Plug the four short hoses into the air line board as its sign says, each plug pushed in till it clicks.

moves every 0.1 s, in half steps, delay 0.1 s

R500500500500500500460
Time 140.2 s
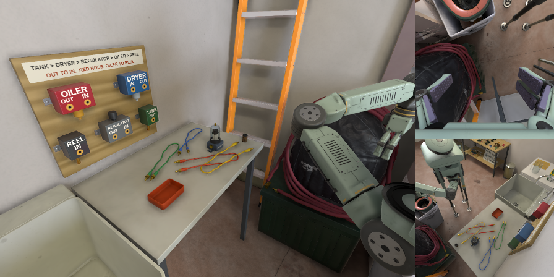C528 R665601412500600500419500441120e579565402

R494500504499498497460
R486502512495494491460
R467502525491488481460
R451502538487484469460
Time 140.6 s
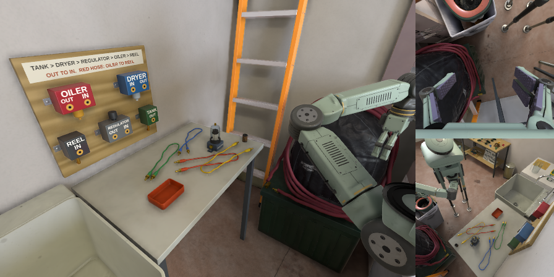C528 R663601413504600498421502439106e577567402

R434496548485478454460
R426486551485476444460
R425474548488474436460
R425464542492476433460
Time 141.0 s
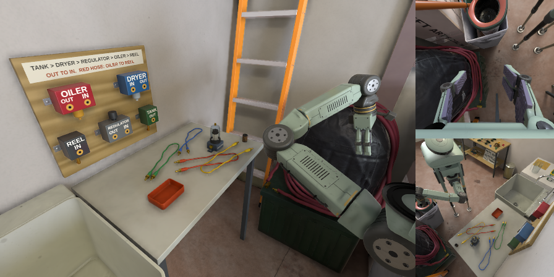C528 R650600423538592491435520426070e556581397

R430454536497478431462
R432442532502480429500
R434434526506482429500
R438428519509484432500
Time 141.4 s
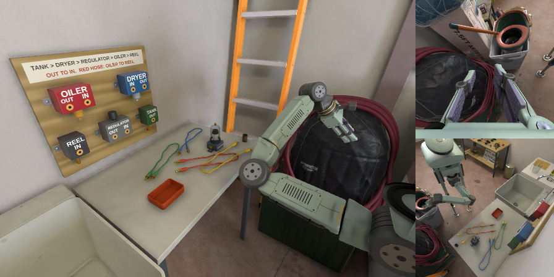C528 R635589430578563500464544418033e538606384

R438420513514484432500
R438416508516486431500
R438414502518488432500
R439416500518488434500
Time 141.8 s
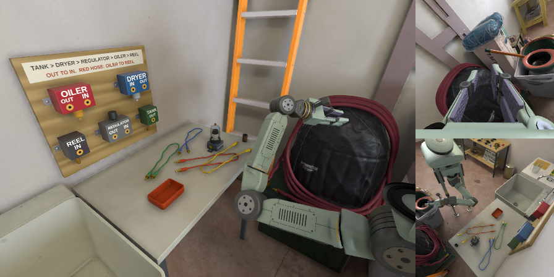C528 R622573432597519514499562422027e534628374

R439414496518488432500
R436418492519490430500
R434420491520490428500
R433428493517490429500
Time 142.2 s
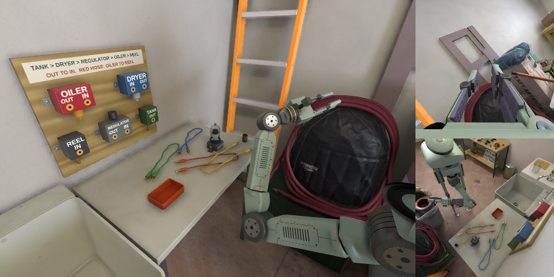C528 R609556431593470521536564432027e541647369

R434434496515490428500
R437444499512490427500
R442456508508490425500
R450470516503490427500
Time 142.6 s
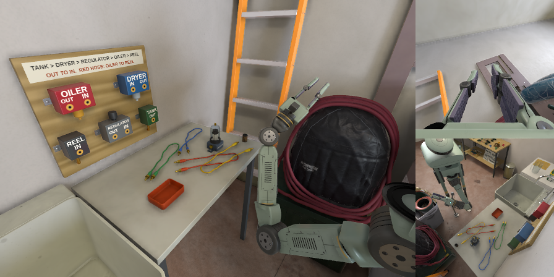C528 R594543430564427523569543442027e556662368

R460482527498492429500
R474492537490492431500
R491502542485494437500
R508506538483494449500
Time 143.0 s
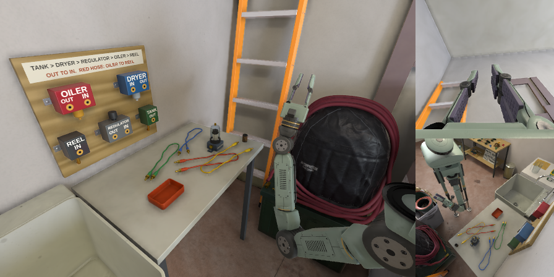C528 R586540436522407529585503447027e576673370

R517508538482496455500
R526510537479496458500
R533514540474496459500
R538514538470496459500e620488514
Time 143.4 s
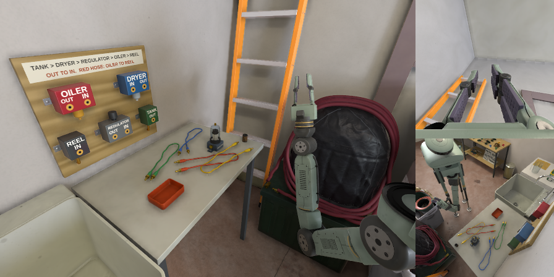C528 R588542444491410543582469452027e598676373

R540514534467494455500e611478515
R537516526463492454500e603470518
R532520518458492450500
R520528509455492448500
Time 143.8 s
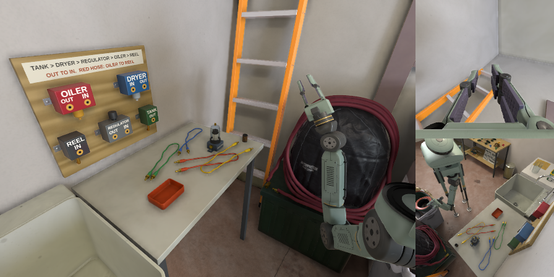C528 R594546451464430561570436468027e619673376

R504538500455490448500
R492550494452490449500
R481564490450490448500e581432524
R476574481449490446500e586424517
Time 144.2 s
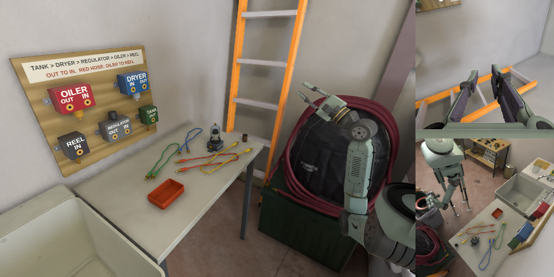C528 R594555451441470574543410497027e636662381

R475584476449492446500e584420512
R478588469449492446500
R482594462447492445500
R487592455447492445500e546416520
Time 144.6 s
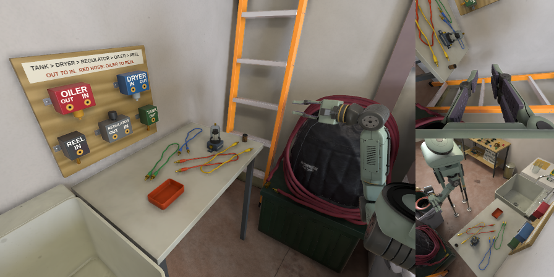C528 R589572445434520573506405532027e652648384

R494588447450494444500e558404507
R503582442452494445500e577386487
R509578434450496444500e582364476
R515568428449496446500e572350470
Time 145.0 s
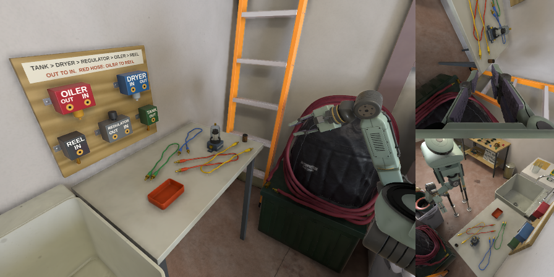C528 R588590435449566555471426561027e664629385

R518556423450496444500e555336469
R520540422451498446500e533330468
R522528418454498445500e512322466
R520514424458498451500e493334466
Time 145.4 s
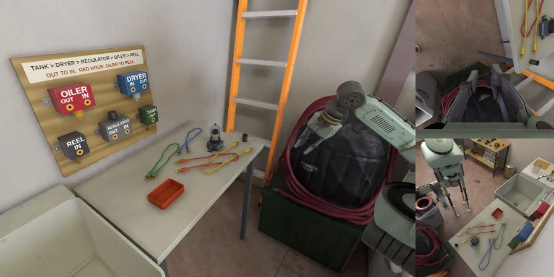C528 R592601419480594527449467579027e676597378

R514502436467500460500e479364474
R508496456477500473500e477406482
R504496476
hold
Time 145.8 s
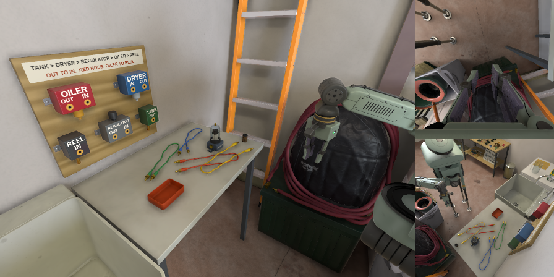C528 R595602407506600506444498583027e673569373

hold
R499500502500500500500
R499498502
R499486502e499484502
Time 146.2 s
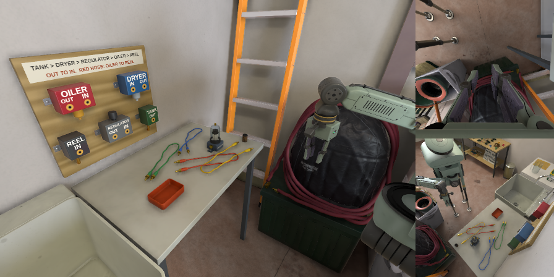C528 R595602407506600506444498583027e672568372

R500468500e499466502
R500454500e500452500
R500452500e500452500
R500456500e500456500
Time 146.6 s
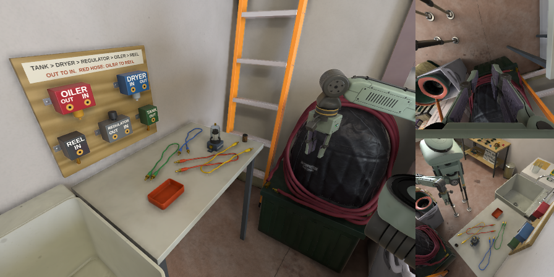C528 R595595407506600506444498583027e672562372

R500468500e500466500
R500486500
hold
hold
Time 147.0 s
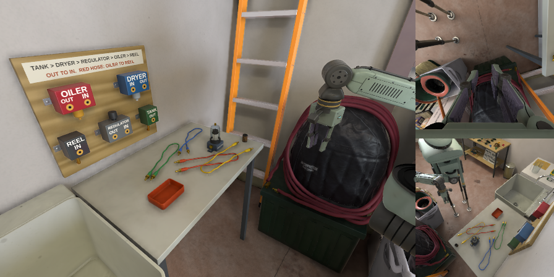C528 R595589407505600506444498583027e672555372

hold
hold
B501500500
B507501500
B517502500
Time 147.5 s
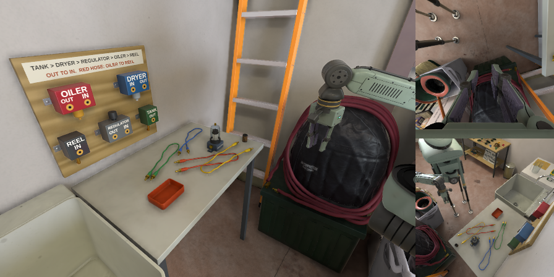C528 R595589407505600506444498583027e672555372

R497502501 B529503500
B540504500
B551505501
B557506501
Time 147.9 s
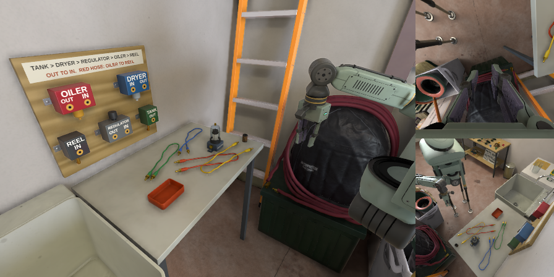C528 R587589417505600506444498583027e665555380

B565506501
B569507500
B570507500
B569507501
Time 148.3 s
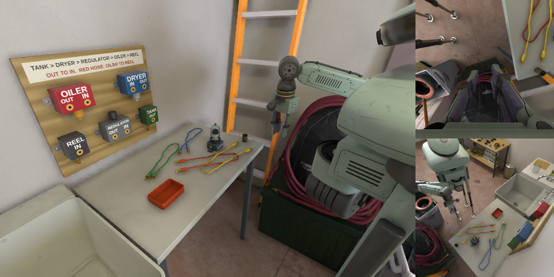C528 R568590437505600506444498583027e648555399

B568507501
B563506501
B556506500
B548505500
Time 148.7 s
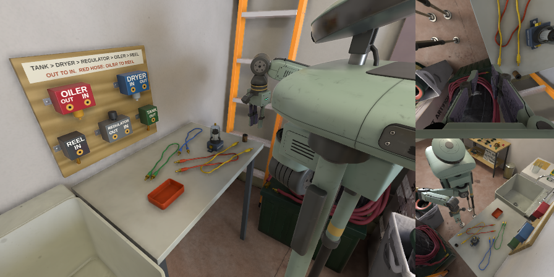C528 R550589456506600506444498583027e629555420

B538504500
B528503500
B515501500
hold
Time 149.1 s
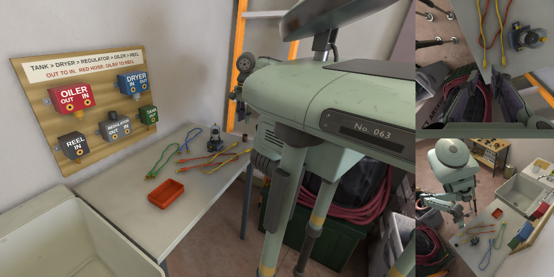C528 R540590467506600506444498583027e618555432

hold
hold
hold
hold
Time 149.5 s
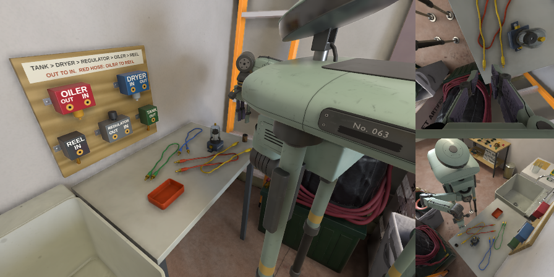C528 R540589467505600506444498583027e617555433

hold
hold
R503512503
R508528506
R513556510499500497500e513520495
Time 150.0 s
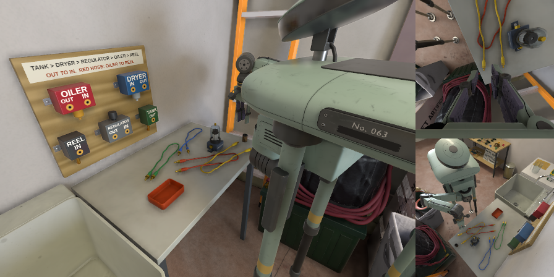C528 R540591468506600506444498583027e617556433

R517578512499502497500e515504480
R518598514500502496500e519510482
R520610515e517530492
R517606512501500498500e514544502
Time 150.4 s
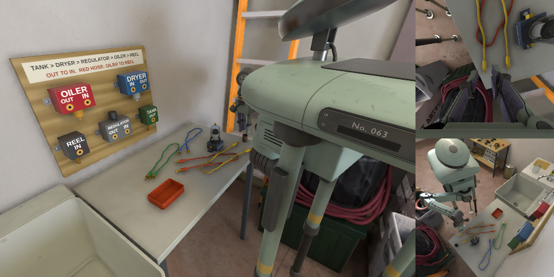C528 R543608470508600505444500583027e620558431

R512586507501502498500e512538503
R507556503e508524501
R504534502
R502514501
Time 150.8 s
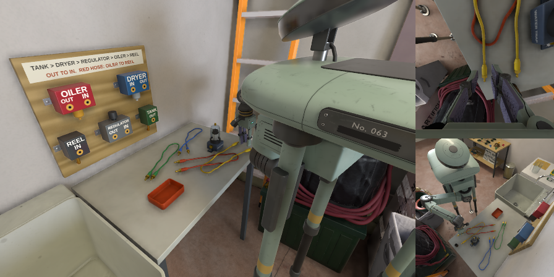C528 R546624472509599505445501584027e622566432

hold
hold
R502508501499498502500
R502520501497496503500
R504536502495496507500
